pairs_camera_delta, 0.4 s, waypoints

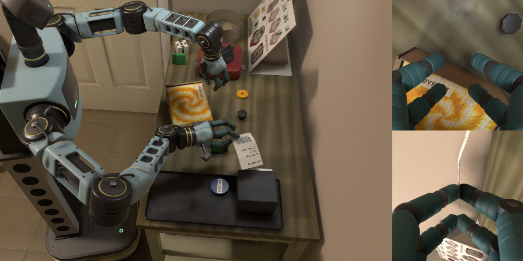R 119 7 1133, 95 -9 29, -18 61 77, 0, tips 18 -4 130, 19 6 130, -19 4 130, -19 -5 130. L 71 -175 1290, 13 55 82, 61 61 -51, 24, tips 18 21 131, 19 -20 130, -19 -20 130, -19 20 130. Base. Camera 1040, 0 -63 -78

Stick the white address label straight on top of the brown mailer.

R: position x=-49 y=-34 z=+25 rotation rx=+3.0 ry=-12.9 rz=-15.8 thumb thumb_x=+0 thumb_y=+22 thumb_z=-14 index index_x=+0 index_y=-33 index_z=-24 middle middle_x=+0 middle_y=-32 middle_z=-24 ring ring_x=+0 ring_y=+31 ring_z=-23 | L: position x=+0 y=+0 z=+0 grip=+2 thumb thumb_x=+0 thumb_y=+1 thumb_z=+0 index index_x=+0 index_y=-2 index_z=+0 middle middle_x=+0 middle_y=-2 middle_z=+0 ring ring_x=+0 ring_y=+2 ring_z=+0 | base forward=+0 left=+0 turn_left=+0.0
